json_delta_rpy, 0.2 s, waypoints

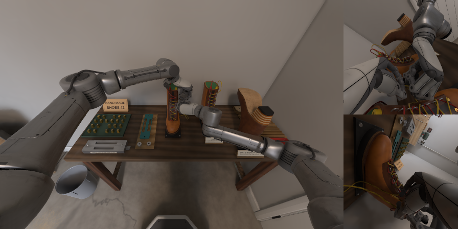R 725 -71 177, 98 8 -19, -9 99 -6, 5, tips 17 35 122, 19 66 124, 7 47 80, -11 44 72. L 733 -77 203, 17 0 -99, -4 100 -1, 0, tips 18 -43 126, 22 -53 124, 7 -49 67, -12 -47 60. Base. Head 0 42. Camera 140 -1 610, 74 0 -67, 0 -100 0

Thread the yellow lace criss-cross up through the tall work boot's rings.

{"right": {"position": {"x": 0.0, "y": -0.3, "z": -0.2}, "rotation": {"roll": 0.0, "pitch": 0.1, "yaw": 0.0}, "grip": 0.00, "thumb": {"thumb_x": 1.0, "thumb_y": 5.0, "thumb_z": 0.0}, "index": {"index_x": 0.0, "index_y": -5.0, "index_z": 0.0}, "middle": {"middle_x": -0.1, "middle_y": 0.2, "middle_z": -0.5}, "ring": {"ring_x": 0.0, "ring_y": 0.2, "ring_z": -0.7}}, "left": {"position": {"x": -0.1, "y": 0.0, "z": 0.0}, "thumb": {"thumb_x": 2.1, "thumb_y": -13.3, "thumb_z": -6.1}, "index": {"index_x": -0.4, "index_y": 6.8, "index_z": -3.7}, "middle": {"middle_x": 0.0, "middle_y": 0.7, "middle_z": 0.2}, "ring": {"ring_x": 0.0, "ring_y": -0.1, "ring_z": 0.0}}, "base": {"forward": -0.1, "left": 0.0, "turn_left": 0.0}}
